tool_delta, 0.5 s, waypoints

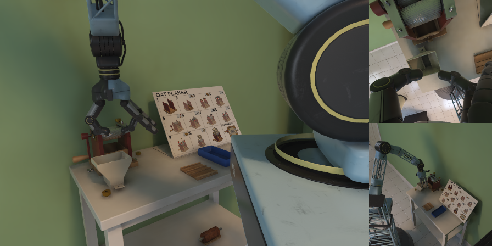R -228 190 742, -3 99 10, 98 1 21, 32, tips 0 -29 158, 30 125 157, 0 27 160, -30 122 160. Base. Camera 1155, -1 22 98, 100 4 0

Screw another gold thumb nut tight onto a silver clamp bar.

R396475567498490521500t500500500i500499500m500500500r500503497 B500500500
